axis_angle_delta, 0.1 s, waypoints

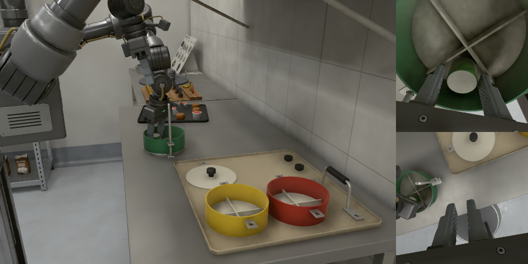R 372 -121 293, 23 -7 -97, -28 -96 0, 16. L 431 74 44, -10 14 -98, -79 -61 -1, 48. Base. Camera 133 -1055 484, 36 87 -35, 92 -38 0

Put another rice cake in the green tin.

right position: 0.0 0.0 0.0; rotation: -0.17 -0.13 0.98 0.3
left position: 0.1 0.0 3.6; rotation: -0.91 0.40 -0.12 0.4
base: 0.1 0.0 0.0
